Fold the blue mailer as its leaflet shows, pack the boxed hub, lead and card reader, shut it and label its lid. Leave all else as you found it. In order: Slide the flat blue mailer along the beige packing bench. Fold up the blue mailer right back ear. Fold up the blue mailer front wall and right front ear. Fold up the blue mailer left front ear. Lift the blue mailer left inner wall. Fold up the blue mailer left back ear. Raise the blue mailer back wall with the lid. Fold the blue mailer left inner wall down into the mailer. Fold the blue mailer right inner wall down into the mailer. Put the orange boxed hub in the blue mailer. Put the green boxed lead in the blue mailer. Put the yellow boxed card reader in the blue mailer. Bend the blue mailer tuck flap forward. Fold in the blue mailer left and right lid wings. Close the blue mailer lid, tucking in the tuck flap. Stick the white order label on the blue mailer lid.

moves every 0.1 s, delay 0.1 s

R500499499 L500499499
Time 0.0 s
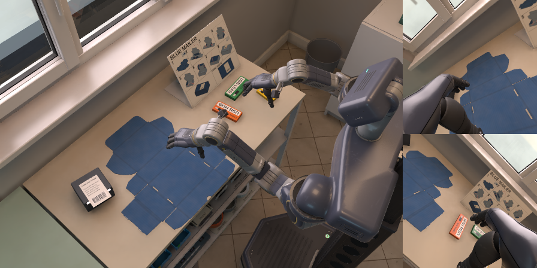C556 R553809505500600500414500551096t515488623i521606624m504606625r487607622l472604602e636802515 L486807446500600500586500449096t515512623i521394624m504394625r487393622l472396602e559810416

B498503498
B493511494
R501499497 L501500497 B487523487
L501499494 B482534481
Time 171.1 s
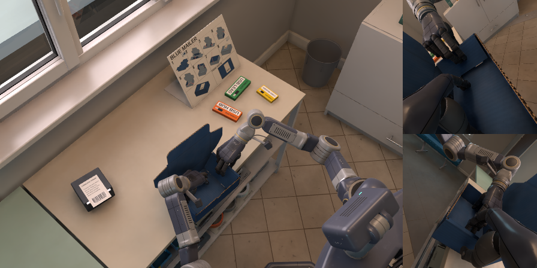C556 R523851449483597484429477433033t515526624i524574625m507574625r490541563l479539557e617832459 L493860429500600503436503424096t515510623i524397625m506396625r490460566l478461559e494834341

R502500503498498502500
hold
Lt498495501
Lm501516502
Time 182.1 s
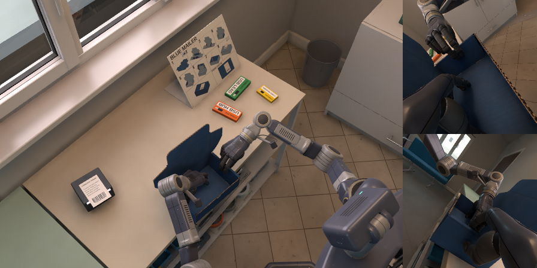C556 R523851449466588467437452439010t515537622i522562624m506562624r490543556l478542551e621841456 L493860429500600503435502424096t516507623i524397625m506397625r490460566l478461559e493834341

R499498499
R499497499498500502500
R499497499497500504500
R499497500496500505500
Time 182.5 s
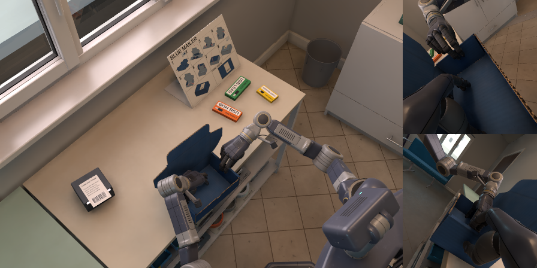C556 R523851449465587466437451440009t514537622i522561624m506561624r490543556l478542551e622842455 L493860429500600503435502424095t516507623i524397625m506397626r490460566l478461559e493834341

R500496500496499504500
R499495500496499504500t501531484i499484494m500485492
R499495500496500504500
hold
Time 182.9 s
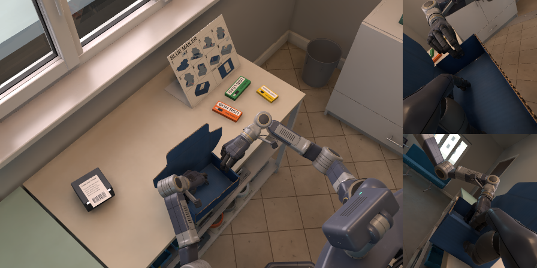C556 R524851449461584462440446442006t514538622i522558623m507558623r490543556l478542551e622844454 L493860429500600503435503424095t516507623i524397625m507397626r490460566l478461559e493834341

R500495499t501532484i497485494m497486492 Lm500503501
hold
hold
Lm500502502
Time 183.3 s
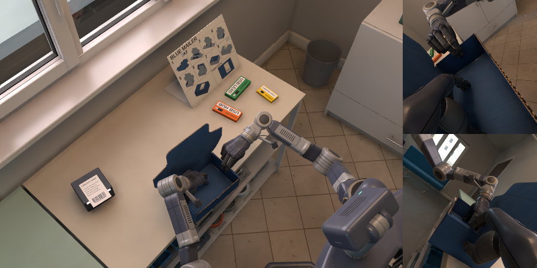C556 R523850449460583461440444443006t515537622i523558624m508558623r490543556l478542551e622845454 L493860429500600503435502424096t516507623i524397625m507397625r490460566l478461559e493834341

hold
hold
R500496499499500502500 Lm499502502
hold
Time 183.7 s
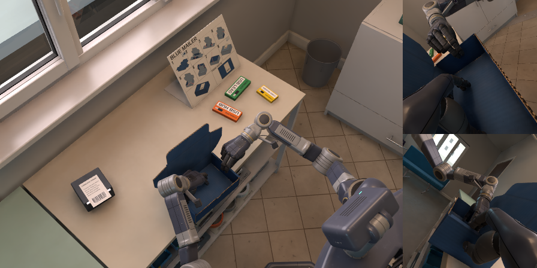C556 R523850449460583461440444443006t515537622i523558624m508558623r490543556l478542551e622845454 L493860429500600503435502424096t516507623i524397625m507397625r490460566l478461559e493834341

hold
R499496499502499498500t499526489i499489496m497489494
R498497498507499493500t498521492i499491497m498491495
R498497498510500490500t497518494i499493498m499492496
